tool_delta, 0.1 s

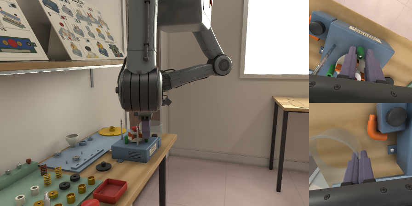R -39 321 1048, 0 100 0, -31 0 -95, 4. L -37 295 877, 0 100 0, -6 0 -100, 21. Base. Camera 383, 0 19 98, 100 1 0

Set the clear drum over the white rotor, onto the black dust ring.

R500500494500500500496 L500500492500500500507 B500500500
